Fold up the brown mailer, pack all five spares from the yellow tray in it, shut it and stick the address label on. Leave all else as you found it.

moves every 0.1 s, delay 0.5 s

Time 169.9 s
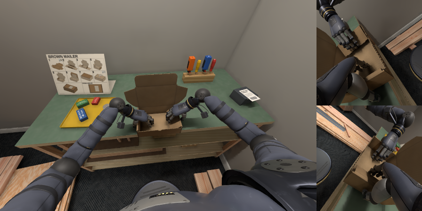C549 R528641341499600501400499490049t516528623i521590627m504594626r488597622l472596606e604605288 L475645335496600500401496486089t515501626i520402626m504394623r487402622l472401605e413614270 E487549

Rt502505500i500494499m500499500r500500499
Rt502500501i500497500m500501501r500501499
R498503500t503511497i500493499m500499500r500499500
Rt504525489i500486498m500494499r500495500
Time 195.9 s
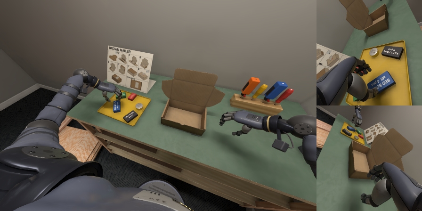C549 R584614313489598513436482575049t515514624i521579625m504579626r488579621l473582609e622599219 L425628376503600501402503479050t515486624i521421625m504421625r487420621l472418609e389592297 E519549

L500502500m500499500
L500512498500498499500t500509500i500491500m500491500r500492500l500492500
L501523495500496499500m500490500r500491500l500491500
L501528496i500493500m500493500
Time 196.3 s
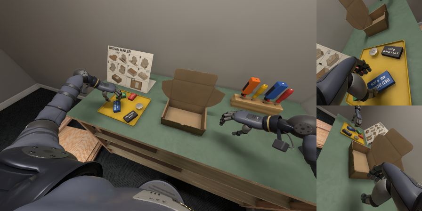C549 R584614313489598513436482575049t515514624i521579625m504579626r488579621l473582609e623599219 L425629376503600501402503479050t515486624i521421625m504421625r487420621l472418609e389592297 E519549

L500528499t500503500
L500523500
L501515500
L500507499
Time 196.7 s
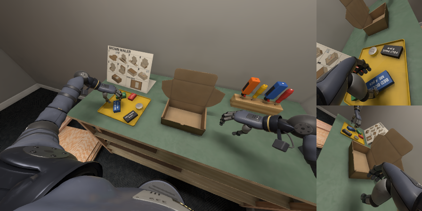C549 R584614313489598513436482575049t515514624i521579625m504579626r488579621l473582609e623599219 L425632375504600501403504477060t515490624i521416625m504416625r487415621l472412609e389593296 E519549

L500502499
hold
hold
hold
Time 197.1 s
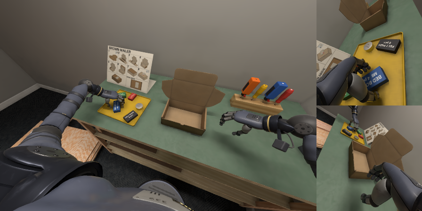C549 R584614313489598513436482575049t515514624i521579625m504579626r488579621l473582609e623599219 L425643374504600501403504475069t515495624i521412625m504411625r487411621l472409609e391598294 E519549

hold
Lt500494500i500505500m500505500r500505500l500505501
hold
Lt500495500i500505500m500505500r500505500l500505500
Lt500495500i500505500m500505500r500505500l500504500
Li500505500m500505500r500505500l500503500
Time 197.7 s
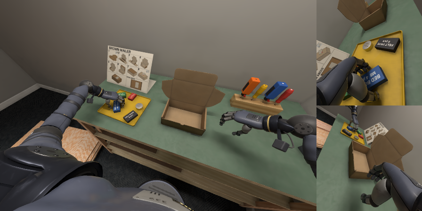C549 R584614313489598513436482575049t515514624i521579625m504579626r488579621l473582609e623599219 L425644374504600501403504475069t515495624i521412625m504411625r487411621l472409609e391598293 E519549

Lt500496500i500505500m500505500r500505500l500504500
Lt500496500i500505500m500505500r500505500l500504500
Lt500496500i500505500m500505500r500505500l500504500
Lt500496500i500505500m500505500r500505500l500504500
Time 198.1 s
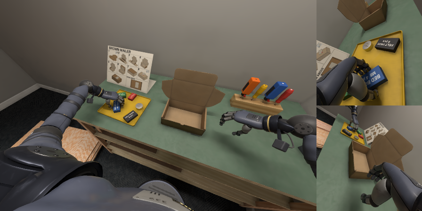C549 R584614313489598513436482575049t515514624i521579625m504579626r488579621l473582609e623599219 L425644374504600501403504475058t515489624i521417625m504417625r487416621l472415609e391598293 E519549

Lt500496500i500505500m500505500r500505500l500504500
Li500502500m500501500r500505500l500506500
Lt501487498i500505499m500501499r500501500
Lt501479496i500509498m500503499r500502500
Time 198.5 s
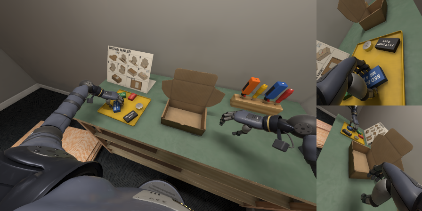C549 R584614313489598513436482575049t515514624i521579625m504579626r488579621l473582609e623599219 L425644374504600501403504475046t515484624i521424625m504424625r487423621l473420609e391598293 E519549

Lt501477495i500510498m500504499
Lt501477495i500512498m500507499l500503500
Li500513497r501504499
Lm500507498l500501500
Ll500501500
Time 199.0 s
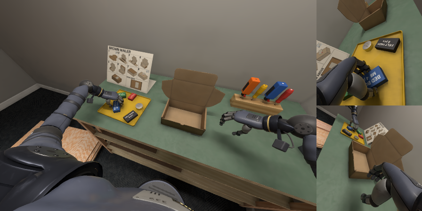C549 R584614313489598513436482575049t515514624i521579625m504579626r488579621l473582609e623599219 L425644374504600501403504475042t515483625i521427626m504426625r487427622l473427610e391598294 E519549

L500488500
L500466500
L505449499
L515446496500502500500
L526455493500503500500
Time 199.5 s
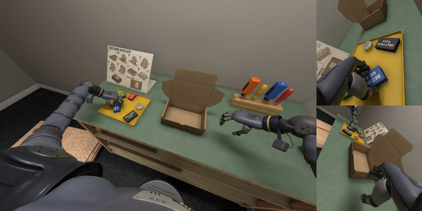C549 R584614313489598513436482575049t515514624i521579625m504579626r488579621l473582609e623599219 L425644374504600501403504475040t516482624i521427625m504427625r488427622l473429610e391598293 E519549

L536467491500504500500
L544480489500506500500t499477495r500502500l500501500
L550491488500507499500
L553497487500506499500
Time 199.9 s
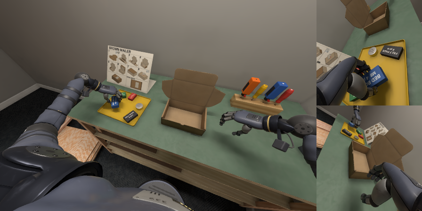C549 R584614313489598513436483575049t515514624i521579625m504579626r488579621l473582609e623599219 L427629374504600501403504476040t516482624i521427625m504427625r488427622l472430610e389594294 E519549

L553499487500506499500
L552499486500507499500
L552500486500507499500
L553500487500506499500
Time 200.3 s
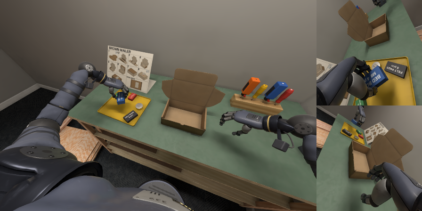C549 R584614313489598513436483575049t515514624i521579625m504579626r488579621l473582609e623599219 L443617370503600501401503483040t515482624i521427625m504427625r488427622l473430610e390592298 E519549

L553499487500506499500t502477495r500503499
L552499487500506499500
L552499486500507499500
L552499486500507499500
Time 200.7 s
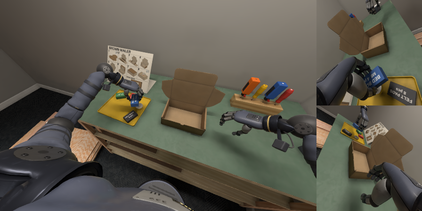C549 R584614313489598513436483575049t515514624i521579625m504579626r488579621l473582609e623599219 L466616364504600500400504493040t514482624i521427625m504427625r488427622l473431610e398597303 E519549

L552499487500506499500
L552499487501506499500
L553499487501507499500
L553499486500507499500
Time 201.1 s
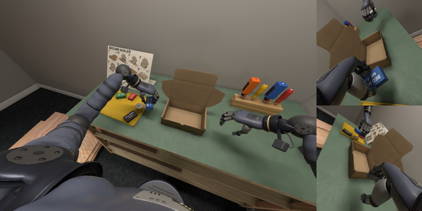C549 R584614313489598513436483575049t515514624i521579625m504579626r488579621l473582609e623599219 L489617358505600500400505502040t515482624i521427625m504427625r488428621l473431610e411601310 E519549

L552499486500506499500
L552499487500506499500
L552500487500506499500
L550506487500506499500
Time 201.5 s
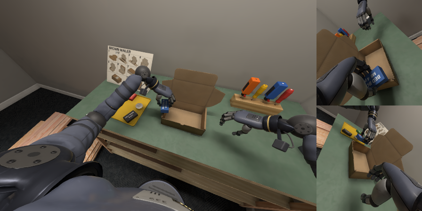C549 R584614313489598513436483575049t515514624i521579625m504579626r488579621l473582609e623599219 L512616352506600499401506513040t515482624i521427625m504427625r488428621l473431610e427603316 E519549

L548515487500506499500
L536515491501504499500
L516508495501502500500
L502501499t503477495r500501500
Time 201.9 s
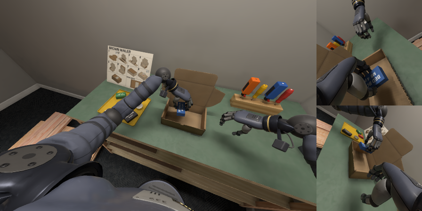C549 R584614313489598513436483575049t515514624i521579625m504579626r488579621l473582609e623599219 L536616346506600498403506522040t515482624i521427625m504427625r488428621l473431610e445603320 E519549

hold
L499499500500500499500
hold
hold
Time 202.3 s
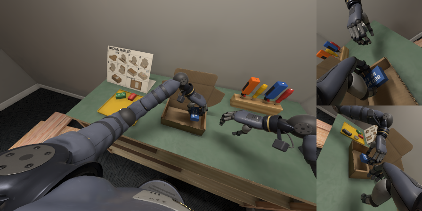C549 R584614313489598513436482575049t515514624i521579625m504579626r488579621l473582609e622599219 L553622342506600498405507529040t515482624i521427625m504427625r488428621l473431610e461602319 E519549

hold
L499512500
L499525499
R500500500 L499531499
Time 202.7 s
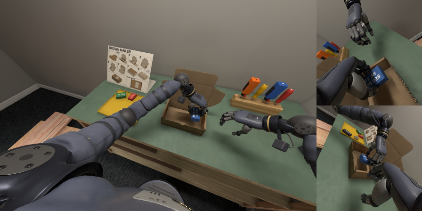C549 R584614313489598513436483575049t515514624i521579625m504579626r488580621l473582609e623599219 L554622342507600498405507530040t516482624i521427625m504427625r488428621l473431610e463602319 E519549

L500530500
L500530499
L500528499
L499521499
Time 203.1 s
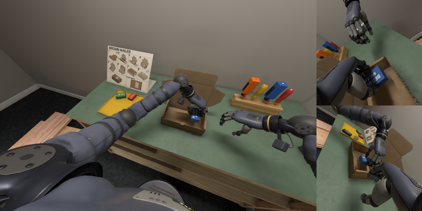C549 R584614313489598513436482575049t515514624i521579625m504579626r488579621l473582609e623599219 L553626342507600498405507530040t516482624i521427625m504427625r488428621l473431610e462602318 E519549

L500513500
hold
L499506500t500478495i499513497m501505499r500502500
hold
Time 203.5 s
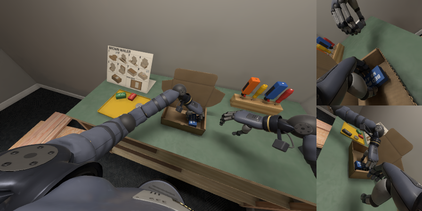C549 R584614313489598513436482575049t515514624i521579625m504579626r488579621l473582609e622599219 L553639341507600498405507530040t516482624i521427625m504427625r488428621l473431610e461607315 E519549

hold
L500500501500500500500
hold
hold
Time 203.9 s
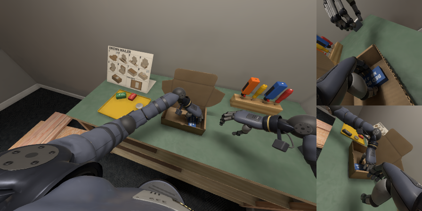C549 R584614314489598513436482575049t515514624i521579625m504579626r488579621l473582609e623599219 L554643342507600499405507530040t516481624i521427625m504427625r488427621l473431610e462609314 E519549

hold
hold
L500500500500500500500
hold
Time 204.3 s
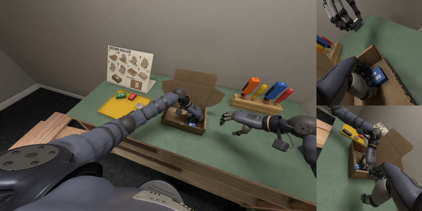C549 R584614313489598513436482575049t515514624i521579625m504579626r488579621l473582609e623599219 L554643342506600499405506530040t516481624i521426625m505427625r488427622l473431610e461609314 E519549

hold
hold
Lt499483496i499510498m500504499
Lt500494500i500503500m500502500r500501500
Lt500501500i500499500m500499500r500499500l500499500
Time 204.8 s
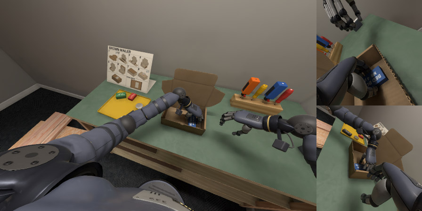C549 R584614313489598513436482575049t515514624i521579625m504579626r488579621l473582609e623599219 L554643342506600499405506530040t516481624i521426625m505427625r488427622l473431610e461609314 E519549

Lt500502500i500498500m500498500r500498500l500497500
Lt500503500i500497500m500497500r500496500l500496500
Lt500504500i500496500m500496500r500495500l500495500
Lt499503500m500495500r500495500l500490500
Lm500495500l500491500
Lt499500500m500496500
hold
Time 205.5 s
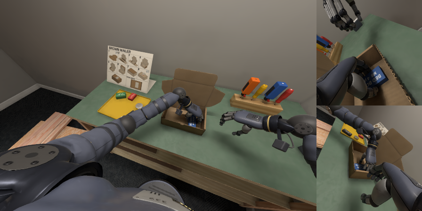C549 R584614313489598513436482575049t515514624i521579625m504579626r488579621l473582609e622599219 L554643342506600499405506530044t516483625i521424626m504425625r487426622l473430610e461609314 E519549

L500497500
L500480500499499500500m499499500
L498462500
L492453500500501500500
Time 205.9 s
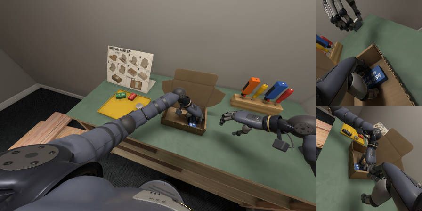C549 R584614313489598513436482575049t515514624i521579625m504579626r488579621l473582609e623599219 L554643342506600499405506530051t516487625i521421626m504421625r487420622l473419610e461609313 E519549

L484454501500502500500m500501500
L470464503499504500500m501502500
L457476504499506501500
L450488505500506501500m500501500
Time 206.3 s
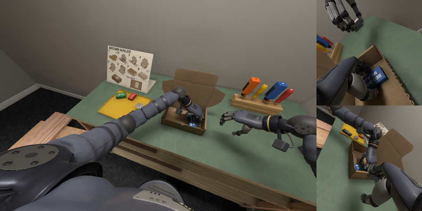C549 R584614313489598513436482575049t515514624i521579625m504579626r488579621l473582609e623599219 L554639341507600499405507529052t515486625i521421626m504419625r487420622l473418610e461608314 E519549

L447497505500507501500
L446501505500507501500
L446501505500507501500
L446501504499507501500
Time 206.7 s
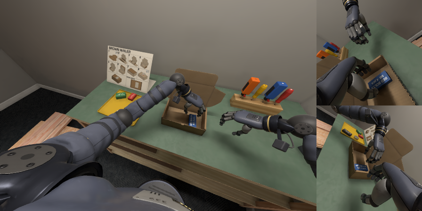C549 R584614313488598513436482575049t515514624i521579625m504579626r488579621l473582609e622599219 L546621342507600498406507532052t515486625i521420626m504419625r487420622l473418610e456603319 E519549

L446501504499507501500
L446501505500507501500
L446501505500507501500
L446501505500507501500
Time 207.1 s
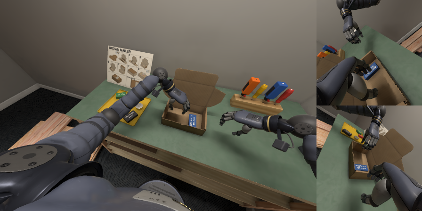C549 R584614313488598513436482575049t515514624i521579625m504579626r488579621l473582609e623599219 L524617344506600498409506541051t515486625i521420626m504420625r487420622l473418610e440603319 E519549

L447500505500507501500e464486492
L447500504500507501500e462480492
L447500505500507501500e462476491
L447504505500506501500e466477489
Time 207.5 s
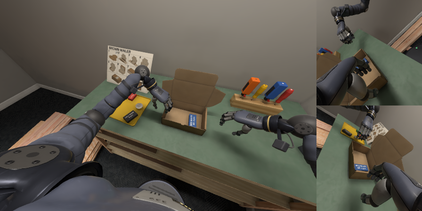C549 R584614313488598513436482575049t515514624i521579625m504579626r488579621l473582609e623599219 L501618346505600498414505550051t515486625i521420626m504420625r487420622l473418610e424601317 E519549

L449509504500506501500e472484487
L456523503500505501500e481493487
L466532503500504500500
L481523502500503500500
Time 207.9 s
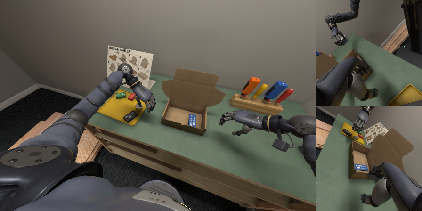C549 R584614313488598513436482575049t515514624i521579625m504579626r488579621l473582609e623599219 L477617348504600498419504559051t515486625i521420626m504420625r487420622l473418610e408595312 E519549

L494508501
hold
hold
L500500499
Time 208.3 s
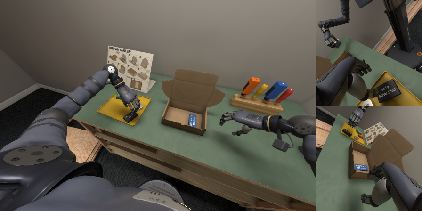C549 R584614313489598513436482575049t515514624i521579625m504579626r488579621l473582609e623599219 L456623350503600498425503566051t515486625i521420626m504420625r487420622l473418610e395589307 E519549

hold
L499506500t500505500i500495500m500495500r500495500l500496500
L500518501
L501527501r500496500l500496500
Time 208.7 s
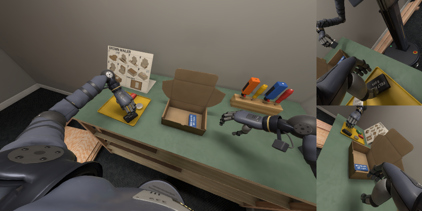C549 R584614313489598513436483575049t515514624i521579625m504579626r488579621l473582609e623599219 L451629351503600498427504568051t515486625i521420626m504420625r487420622l473418610e394589305 E519549

L501530500
L500525500
L499518500
L500510499
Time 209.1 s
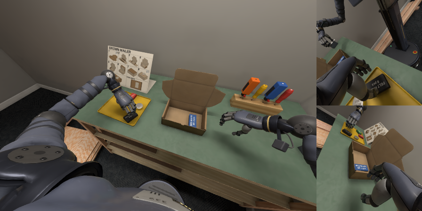C549 R584614313489598513436482575049t515514624i521579625m504579626r488579621l473582609e623599219 L451630351503600498427503568053t515487625i521419626m504419625r487419622l473416610e394590305 E519549

L500505499
L500501500
hold
hold
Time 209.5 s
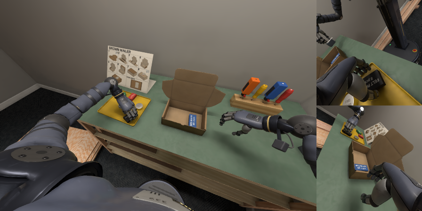C549 R584614313489598513436482575049t515514624i521579625m504579626r488579621l473582609e623599219 L451641351503600498427504568061t515491625i521416626m504415625r487415622l473412610e396594304 E519549

hold
hold
L501499500
hold
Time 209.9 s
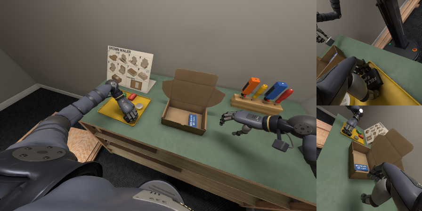C549 R584614313489598513436482575049t515514624i521579625m504579626r488579621l473582609e623599219 L451644351503600498427503568061t515491625i521416626m504415625r487415622l473412610e396594303 E519549

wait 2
Lt500494500i500504500m500505500r500505500l500502500
hold
Li500505500m500505500r500505500l500502499
Lt500496500i500505500m500505500r500505500l500503499
Lt500496500i500505500m500505500r500505500l500503500
Lt500501500i500506500m500505500r500505500l499505500
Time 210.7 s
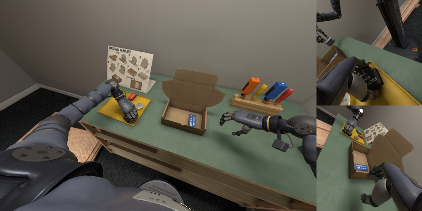C549 R584614313489598513436482575049t515514624i521579625m504579626r488579621l473582609e623599219 L451644351503600498427503568061t515491625i521416626m504415625r487415622l473412610e396594304 E519549

Lt500497500i500502500m500501500r500505500l499509500
Lt500487498i500504499m500501499r500501500
Lt501478496i500507498m500502499r500502499l500504500
Lt501476495i500510498m500504499r500503499
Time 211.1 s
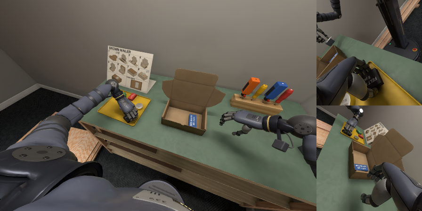C549 R584614313489598513436482575049t515514624i521579625m504579626r488579621l473582609e623599219 L451644351503600498427503568048t515485625i521422626m504422625r487422622l473417609e396594304 E519549

L500487500i500513498m500507499l500502500
L500465500
L505450499500499500500t500479496
L515449498500498500500
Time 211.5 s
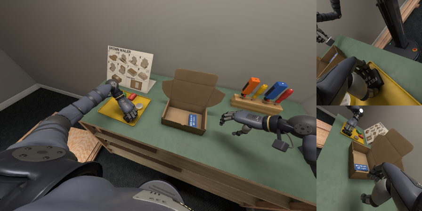C549 R584614313489598513436482575049t515514624i521579625m504579626r488579621l473582609e623599219 L451644351503600498427503568046t516485624i521424625m504423625r487424622l472425609e396594304 E519549

L527457498500496500500
L539468498499494500500
L547480498499493500500
L552492497500493500500
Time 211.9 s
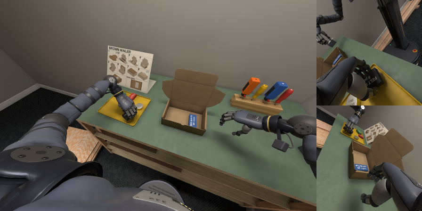C549 R584614313489598513436483575049t515514624i521579625m504579626r488579621l473582609e623599219 L451634351503600498427503568044t516483624i521424625m504424625r487424622l472427609e395592304 E519549

L554498496500492500500e526508514
L554500496500491500500
L554500497500491499500
L555500496500492499500
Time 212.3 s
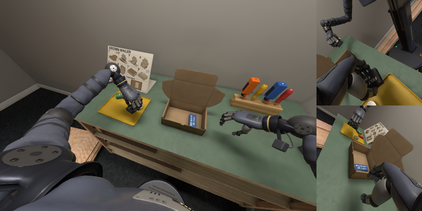C549 R584614313489598513436483575049t515514624i521579625m504579626r488579621l473582609e623599219 L464617350503600498422503562044t516483624i521424625m504424625r487424622l472427609e399590309 E519549

L554500496501492500500t499478496r501503499
L554500497501492500500
L554500497500492499500
L554501496500492499500
